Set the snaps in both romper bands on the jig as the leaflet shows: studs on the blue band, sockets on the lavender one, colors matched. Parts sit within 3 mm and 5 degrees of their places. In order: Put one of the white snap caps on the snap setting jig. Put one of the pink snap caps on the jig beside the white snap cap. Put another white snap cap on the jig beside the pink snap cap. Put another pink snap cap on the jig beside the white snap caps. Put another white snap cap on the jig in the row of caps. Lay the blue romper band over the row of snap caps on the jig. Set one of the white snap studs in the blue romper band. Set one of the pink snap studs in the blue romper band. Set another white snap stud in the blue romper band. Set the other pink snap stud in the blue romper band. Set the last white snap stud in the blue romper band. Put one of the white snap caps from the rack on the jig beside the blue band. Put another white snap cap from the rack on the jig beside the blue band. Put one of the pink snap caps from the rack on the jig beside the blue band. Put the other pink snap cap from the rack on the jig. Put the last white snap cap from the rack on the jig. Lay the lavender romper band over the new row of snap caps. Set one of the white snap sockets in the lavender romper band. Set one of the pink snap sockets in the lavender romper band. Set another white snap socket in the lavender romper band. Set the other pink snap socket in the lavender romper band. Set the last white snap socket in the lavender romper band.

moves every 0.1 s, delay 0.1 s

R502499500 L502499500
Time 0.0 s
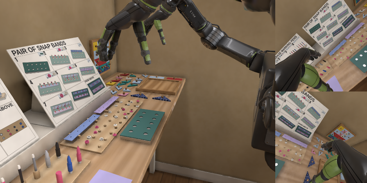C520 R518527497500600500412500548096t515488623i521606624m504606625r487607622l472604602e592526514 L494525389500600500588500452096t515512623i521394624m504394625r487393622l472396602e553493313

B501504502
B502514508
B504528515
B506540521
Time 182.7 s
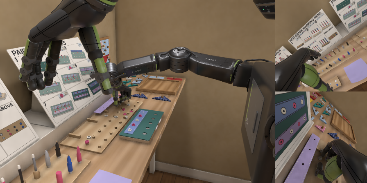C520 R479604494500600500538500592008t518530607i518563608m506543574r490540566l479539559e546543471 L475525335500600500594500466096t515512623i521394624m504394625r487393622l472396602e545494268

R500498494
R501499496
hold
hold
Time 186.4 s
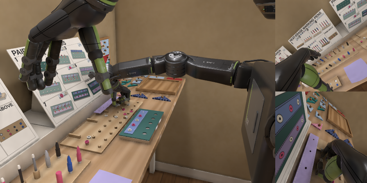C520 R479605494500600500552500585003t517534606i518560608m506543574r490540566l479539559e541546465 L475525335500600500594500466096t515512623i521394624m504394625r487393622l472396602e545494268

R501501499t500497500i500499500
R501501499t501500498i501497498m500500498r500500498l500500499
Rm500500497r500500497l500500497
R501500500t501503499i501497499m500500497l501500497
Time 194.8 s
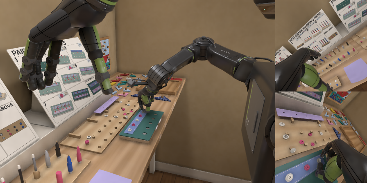C520 R509601469500600500467500594007t517531607i518561608m507544568r490541560l479540555e575535492 L475525335500600500594500466096t515512623i521394624m504394625r487393622l472396602e545493268

R501499500500500500500m500500505l500500503
Rm500500502r500500503l500500502
Rt501505500i501495500m500500502
hold
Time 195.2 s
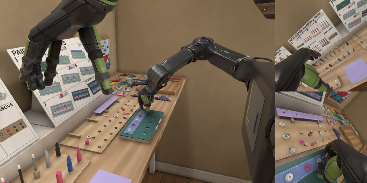C520 R508601469500600500467500594007t517531607i518562608m507543573r490540565l479539559e575534492 L475525335500600500594500466096t515512623i521394624m504394625r487393622l472396602e545493268

R501498501i501495500
Ri500495500
R501499500i500495500
Rt500501499i501495499
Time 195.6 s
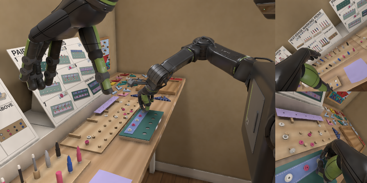C520 R509601469500600500467500594000t518536607i519556608m507543574r490541566l479539559e575534492 L475525335500600500594500466096t515512623i521394624m504394625r487393622l472396602e545493268

Rt500503499i501496499
hold
Rt500504500
Rt500504500
Rt500504500
Rt500501499i500498499
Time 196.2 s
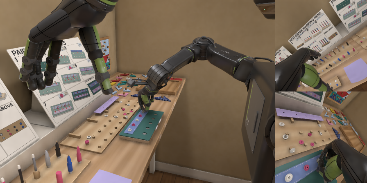C520 R509601469500600500467500594000t518540607i519552608m507544574r490541566l479539559e575534492 L475525335500600500594500466096t515512623i521394624m504394625r487393622l472396602e545493268

R501500500t501503497i501495497m500500498r500500498l500500498
R501501500t501506496i501493496m500500497r500500497
R501502500m500500497l500500497
R501502500m500500497r500500497
Rm500500497r500500497l501500498
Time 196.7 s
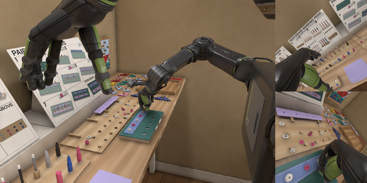C520 R509601469500600500467500594000t518541606i519550607m507544571r490541563l479539557e575535492 L475525335500600500594500466096t515512623i521394624m504394625r487393622l472396602e545493268

R502502500m500500497l501501498
Rm500500497r500500497l500501498
Rm500500497l500500498
Rm500500497r500501497l500500498
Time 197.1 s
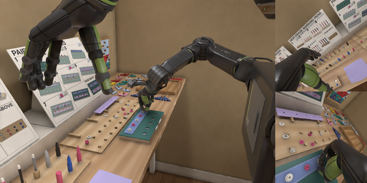C520 R509601469500600500467500594000t518541606i519550607m507544568r490541560l480540554e575535492 L475525335500600500594500466096t515512623i521394624m504394625r487393622l472396602e545493268

Rr500500498
R501499500t500502498i500499499m500500501r500500501l500500501
R500495501t500495501i499507500m500500506l500500503e500494499
R497493506500502500500t500491502i498512501r500499506l500499503
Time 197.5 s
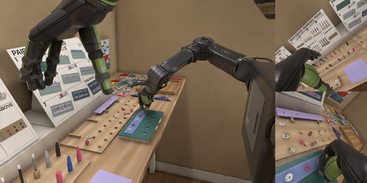C520 R509601469500600500467500594000t518540606i519550607m507544566r491541559l479540553e575535492 L475525335500600500594500466096t515512623i521394624m504394625r487393622l472396602e545493268

R492493511500504500500t500490502i498512501l500499506
R485496518500506500500i499507501m499500502
R480498524500508500500t500498499m499500503r499501503
R478500528500509500500r500500502
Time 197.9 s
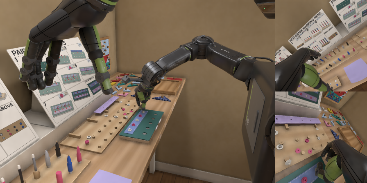C520 R504599475501600500474500596007t517531607i518563608m506544572r491540564l479539559e574533491 L475525335500600500594500466096t515512623i521394624m504394625r487393622l472396602e545493268

R478500528500509501500t500500499m500500502r500500502
R479499528501509501500r500500501
R480500527501509500500
R479500527500509500500
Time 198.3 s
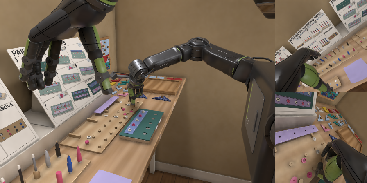C520 R494599488501600500487500599007t517531606i518563608m506543574r490540566l479539560e568535489 L475525335500600500594500466096t515512623i521394624m504394625r487393622l472396602e545493268

R477499528500509501500
R478499527501509501500
R480501524501508501500
R486504516501505501500
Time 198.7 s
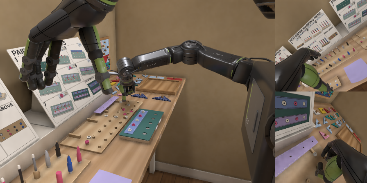C520 R484600500501600500501500600007t517531606i518563608m506543574r490540566l479539560e560537484 L475525335500600500594500466096t515512623i521394624m504394625r487393622l472396602e545493268

R494506508
R499503503
R501500501
R501499500500501500500
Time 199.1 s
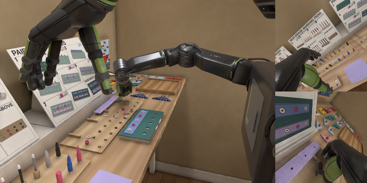C520 R481602503500600500504500600007t517531606i518563608m506543574r490540566l479539560e556540481 L475525335500600500594500466096t515512623i521394624m504394625r487393622l472396602e545493268

hold
R500499499500500500500
hold
R501499500
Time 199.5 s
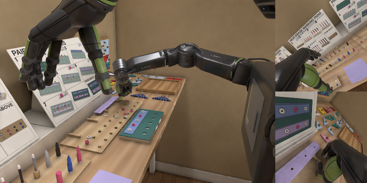C520 R481602503501600500504500600007t517531606i518563608m506543574r490540566l479539560e556540481 L475525335500600500594500466096t515512623i521394624m504394625r487393622l472396602e545493268

R502500500
R502502500
R501504500
R501505501
R501505500
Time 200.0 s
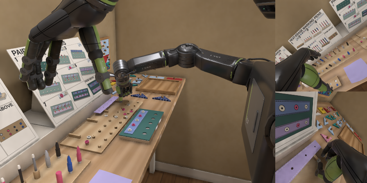C520 R481603503501600500504500600007t517531606i518563608m506543574r490540566l479539560e556540481 L475525335500600500594500466096t515512623i521394624m504394625r487393622l472396602e545493268

R501504500
R501502500
hold
hold
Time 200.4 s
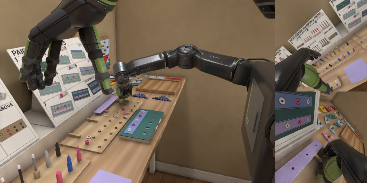C520 R481605503501600500504500600007t517531606i518563608m506543574r490540566l479539560e555541481 L475525335500600500594500466096t515512623i521394624m504394625r487393622l472396602e545493268

Rt500505500i501495500
hold
Ri500495500
Rt500501500i499500500
Rt500499499i500498499r500500499l500500499
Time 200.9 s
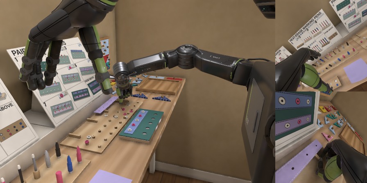C520 R481605503500600500504500600002t517534607i518560608m506543574r490540566l479539560e556541481 L475525335500600500594500466096t515512623i521394624m504394625r487393622l472396602e545493268

R501500500t501501498i501496498m500500497r500500497l500500497
hold
R501500500t500503499m500500497r500500497
Rm500500497r500500497l500500497
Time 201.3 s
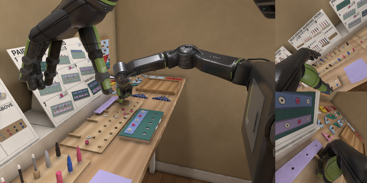C520 R481605503501600500504500600002t518534606i519558607m506543571r490540563l479539557e556542481 L475525335500600500594500466096t515512623i521394624m504394625r487393622l472396602e545493268

Rm500500497
Rm500500497r500500497
R501501499m500500497r500501498l500501498
hold
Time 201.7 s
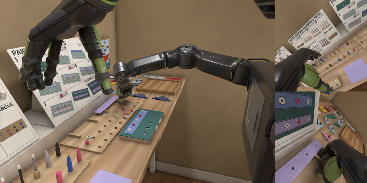C520 R481605503500600500504500600002t518534606i519559607m506543568r490540560l479539555e556542481 L475525335500600500594500466096t515512623i521394624m504394625r487393622l472396602e545493268

hold
R501500500m500501499r500501499l500501499
hold
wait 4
R502498499
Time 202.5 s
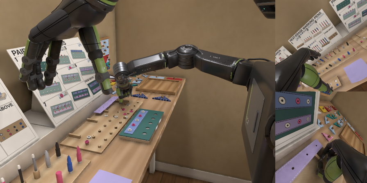C520 R481605503500600500504500600003t517534606i519559607m506544565r490542559l478541553e555542481 L475525335500600500594500466096t515512623i521394624m504394625r487393622l472396602e545493268

R503497499
R503495499
R503493500
R502491500
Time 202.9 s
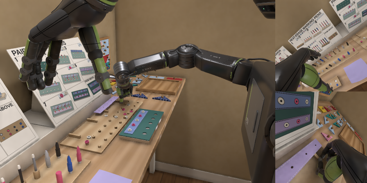C520 R482604503501600500504500600003t517534606i519558608m506544565r490542559l478541553e556541481 L475525335500600500594500466096t515512623i521394624m504394625r487393622l472396602e545493268

R502490499
R503489497500499500500
R506488495500497500500
R514491488500496500500
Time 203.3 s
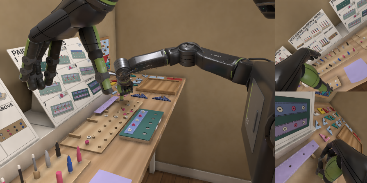C520 R483600502500600500503500600003t517534606i519558608m506544565r490542559l478541553e557539482 L475525335500600500594500466096t515512623i521394624m504394625r487393622l472396602e545493268

R521496482500496500500
R523498480500495500500
R523498479500495500500
R523498479499495500500
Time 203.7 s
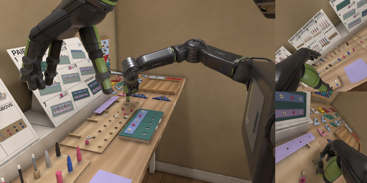C520 R491599494500600501496499600003t517534606i519558608m506544565r490542559l478541553e564536487 L475525335500600500594500466096t515512623i521394624m504394625r487393622l472396602e545493268

R522499479499495500500
R523499480500496500500
R524499479500496500500
R523499479499495499500
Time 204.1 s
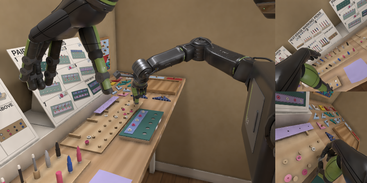C520 R501599485499600501489499599003t517534606i519558608m506544565r490542559l478541553e571535491 L475525335500600500594500466096t515512623i521394624m504394625r487393622l472396602e545493268

R521499479499495499500
R521500479500495500500
R522500479500495500500
R523499478500495500500
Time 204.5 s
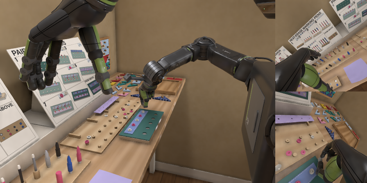C520 R510599476500600501481499598003t517534606i519558608m506544565r490542559l478541553e576535493 L475525335500600500594500466096t515512623i521394624m504394625r487393622l472396602e545493268

R523499479499495499500
R522502480499495499500e505497502
R520505482500496500500
R514506488500497500500
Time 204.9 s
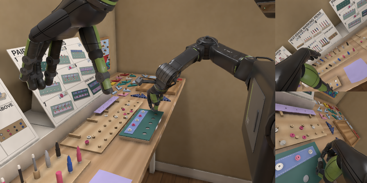C520 R519599467500600500474500597003t517534606i519558608m506544565r490542559l478541553e579534494 L475525335500600500594500466096t515512623i521394624m504394625r487393622l472396602e545493268

R508506493500498499500
R503503497
R501500499500499500500
R501499500
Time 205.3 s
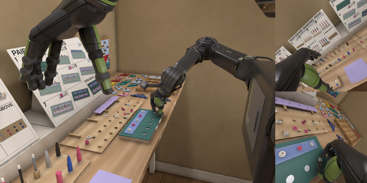C520 R522602464500600500472500596003t517534606i519558608m506544565r490542559l478541553e579535494 L475525335500600500594500466096t515512623i521394624m504394625r487393622l472396602e545493268

hold
hold
R501501500
R501503500
R501504500
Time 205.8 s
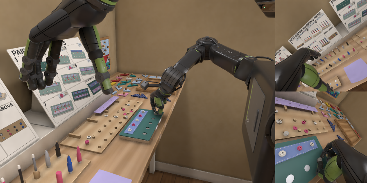C520 R522602464500600500471500596003t517534606i519558608m506544565r490542559l478541553e579535494 L475525335500600500594500466096t515512623i521394624m504394625r487393622l472396602e545493268

R501502500
Rt501504498i500497499
R501500500
hold
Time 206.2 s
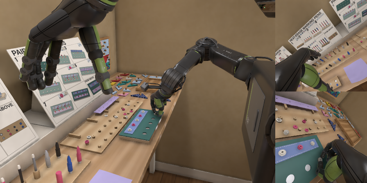C520 R522603464500600500471500596003t517534606i518558608m506544565r490542559l478541553e579536494 L475525335500600500594500466096t515512623i521394624m504394625r487393622l472396602e545493268

hold
Rt500503499
Rt500501500i500499500
Rt500499500i500501500
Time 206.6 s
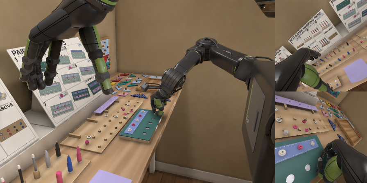C520 R522603464500600500471500596003t518534606i518559608m506544565r490542559l478541553e579536494 L475525335500600500594500466096t515512623i521394624m504394625r487393622l472396602e545493268

Rt500496501i499504500
hold
Rt500498500
Ri500501500
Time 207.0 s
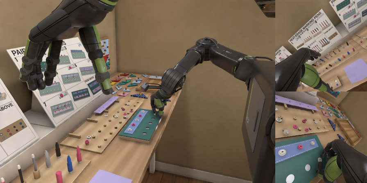C520 R522603464500600500471500596007t518531607i518561608m506544565r490542559l478541553e579536494 L475525335500600500594500466096t515512623i521394624m504394625r487393622l472396602e545493268

Rt500500499i500501500
hold
R501496500
R501493500
R500491500m500499503r500500502l500500502
R500491500m500499505r500500503l501498503
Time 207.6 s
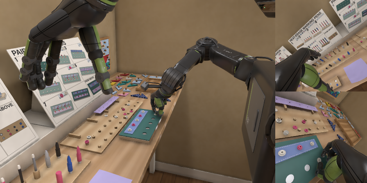C520 R522602464500600500471500596008t518531606i518563608m506544565r490542559l478541553e580535494 L475525335500600500594500466096t515512623i521394624m504394625r487393622l472396602e545493268

R501494500m500500506r500500504l501497503
R501497500t500500501m500500505r499500503l500498503
Rm500500502
Rm500500502r500500502l500500502
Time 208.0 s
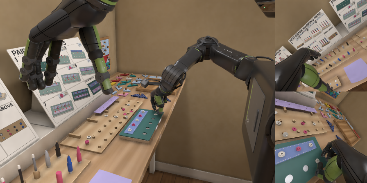C520 R522600464500600500471500596007t518531606i518563608m506544572r490541563l479538557e580534494 L475525335500600500594500466096t515512623i521394624m504394625r487393622l472396602e545493268

R499499499m500500502r500500502
R494497498500502500500l501500501
R488495497500505500500r500499501l500501501
R479496495500510500500r500499501
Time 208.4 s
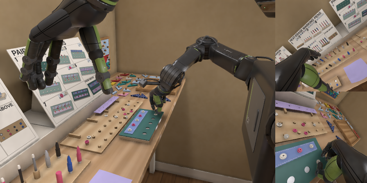C520 R520599464500600500473500596007t518531607i518563608m506543574r490541565l479538558e579534494 L475525335500600500594500466096t515512623i521394624m504394625r487393622l472396602e545493268

R471498494500513500500l500501501
R468499494500514500500
R468498494500514500500e469492477
R469498494500514500500e469488474
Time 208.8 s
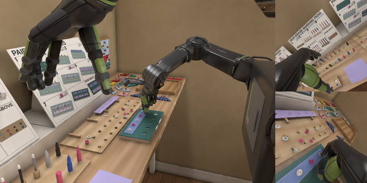C520 R508599461501600500492500600007t518531607i518563608m506543574r490540566l479539559e566534487 L475525335500600500594500466096t515512623i521394624m504394625r487393622l472396602e545493268

R469498494500514501500
R469501493500514501500
R472504494500512500500
R482505497500507501500
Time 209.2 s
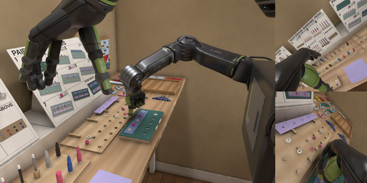C520 R494599459501600500513500599007t518531607i518563608m506543574r490540566l479539559e553532476 L475525335500600500594500466096t515512623i521394624m504394625r487393622l472396602e545493268

R493506499
R499504500
R501501501500500500500
hold
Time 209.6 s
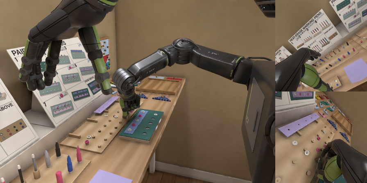C520 R490601458500600500517500599007t518531607i518563608m506543574r490540566l479539559e548534472 L475525335500600500594500466096t515512623i521394624m504394625r487393622l472396602e545493268

hold
Rt500498500i500502500
R502502500
R503504501
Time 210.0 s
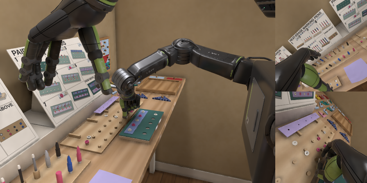C520 R490601458500600500517500598009t518530607i518564608m506543574r490540566l479539559e548534472 L475525335500600500594500466096t515512623i521394624m504394625r487393622l472396602e545493268

R503505501
R502504501
R501504501
R501504501
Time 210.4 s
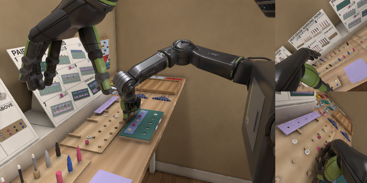C520 R490604458500600500517500599010t518529607i518565608m506543574r490540566l479539559e548535472 L475525335500600500594500466096t515512623i521394624m504394625r487393622l472396602e545493268

R501503500
hold
hold
Ri499501500
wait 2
R500499501
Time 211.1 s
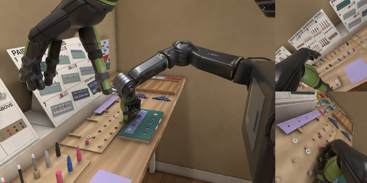C520 R490605458500600500517500599010t518529607i517565608m506543574r490540566l479539559e548536472 L475525335500600500594500466096t515512623i521394624m504394625r487393622l472396602e545493268

hold
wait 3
Rt500504500i501496501
Rt500505500
Ri501495500
